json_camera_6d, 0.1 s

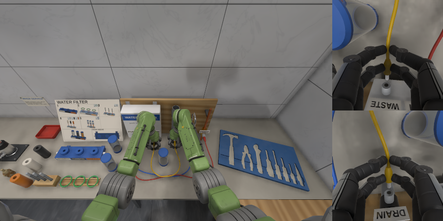R 57 213 838, -8 72 69, -100 -7 -5, 1, tips 19 -7 146, 18 10 146, -18 13 145, -18 -9 145. L -76 220 832, 9 70 71, -100 6 7, 1, tips 19 9 146, 18 -9 146, -18 -11 144, -18 11 145. Base. Camera 834, 0 -71 -71
{"right": {"position": [0.057, 0.213, 0.838], "rotation": [-0.009, 0.694, -0.720, -0.996, -0.067, -0.052], "gripper": 0.001, "thumb": [0.019, -0.007, 0.146], "index": [0.018, 0.010, 0.146], "middle": [-0.018, 0.013, 0.145], "ring": [-0.018, -0.009, 0.145]}, "left": {"position": [-0.076, 0.220, 0.832], "rotation": [-0.007, 0.711, -0.703, -0.996, 0.057, 0.068], "gripper": 0.001, "thumb": [0.019, 0.009, 0.146], "index": [0.018, -0.009, 0.146], "middle": [-0.018, -0.011, 0.144], "ring": [-0.018, 0.011, 0.145]}, "base": [0.000, 0.000, 0.000]}

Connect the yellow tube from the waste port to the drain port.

{"right": {"position": [0.057, 0.213, 0.838], "rotation": [-0.009, 0.694, -0.720, -0.996, -0.067, -0.052], "gripper": 0.000, "thumb": [0.019, 0.038, 0.106], "index": [0.018, -0.046, 0.085], "middle": [-0.018, -0.042, 0.090], "ring": [-0.018, 0.044, 0.089]}, "left": {"position": [-0.075, 0.217, 0.835], "rotation": [-0.007, 0.712, -0.703, -0.996, 0.058, 0.068], "gripper": 0.000, "thumb": [0.018, -0.037, 0.105], "index": [0.018, 0.046, 0.086], "middle": [-0.018, 0.041, 0.091], "ring": [-0.018, -0.042, 0.090]}, "base": [0.000, 0.000, 0.000]}
